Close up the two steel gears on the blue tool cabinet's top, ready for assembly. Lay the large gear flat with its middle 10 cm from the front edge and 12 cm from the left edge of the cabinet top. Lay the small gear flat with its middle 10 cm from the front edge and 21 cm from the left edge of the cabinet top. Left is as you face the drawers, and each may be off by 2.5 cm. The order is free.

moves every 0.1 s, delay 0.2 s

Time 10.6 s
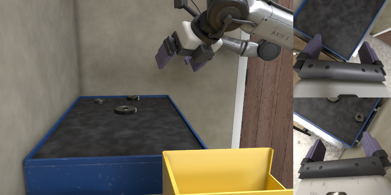C514 R533523547435564459434480572094e642511553 L516515405457567561587512548094e614504391

hold
B503500504
B511500515
B521500530
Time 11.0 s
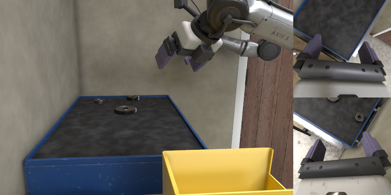C514 R533523546436564459434480572094e641511553 L516515404457567561586512549094e614504391

B531499544
B539498556
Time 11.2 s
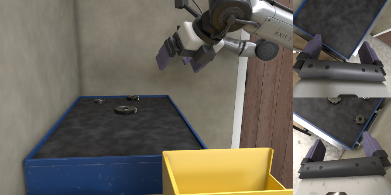C514 R526523542437564456431480569094e634511553 L515515399454567559584512552094e614504389

B546496564
B549493569
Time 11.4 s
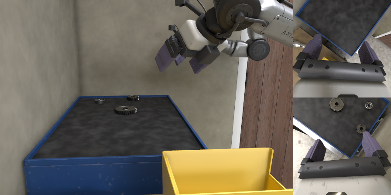C514 R513523532441564451425480563094e620511552 L514515389449567555580512559094e613504387

B550491571
B548489569
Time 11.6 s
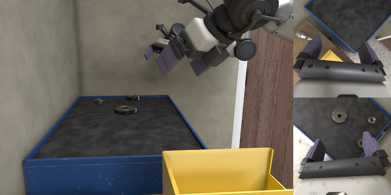C514 R498523519447564445419479555094e602511550 L514515377444567549573512567094e613504386

B544487565
B537487556
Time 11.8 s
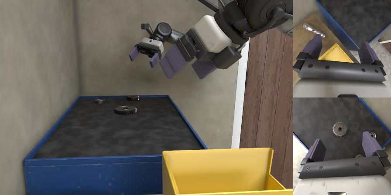C514 R484523505453564439413480546094e584511547 L515515365439567543565512575094e612504385

B528488545
B519491531
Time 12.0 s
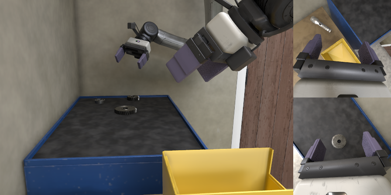C514 R473523493458564436410479538094e569511545 L517515357435567537558512580094e612504386

B510495517
hold
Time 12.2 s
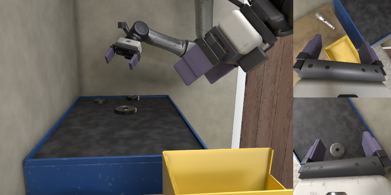C514 R467523487462564434408480533094e561511543 L518515353433567534554512583094e612504386

hold
hold
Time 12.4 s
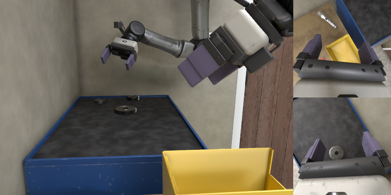C514 R467523485463564433407480532094e559511543 L519515352433567533553512584094e612504387

hold
hold
